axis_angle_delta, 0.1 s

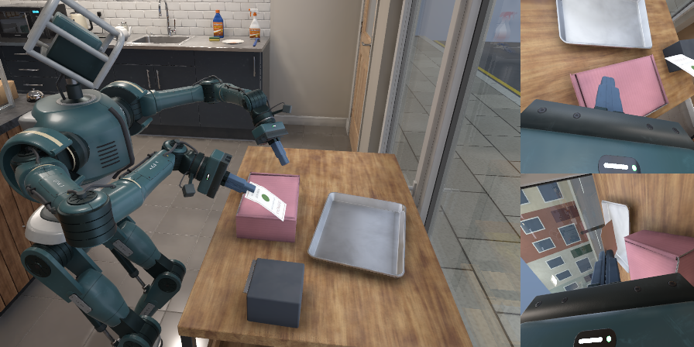R 533 -125 174, 92 -1 -39, -39 1 -92, 0. L 597 102 146, 51 -45 -73, -48 -86 20, 0. Base. Camera 681 -919 662, -13 87 -48, 99 15 0

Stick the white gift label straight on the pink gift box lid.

right position: -0.2 5.8 -0.3; rotation: -0.01 -0.97 0.24 2.1; gripper: 0.0
left position: 0.3 -0.6 -0.1; rotation: 0.48 -0.49 -0.73 6.2
base: 0.0 0.0 0.0
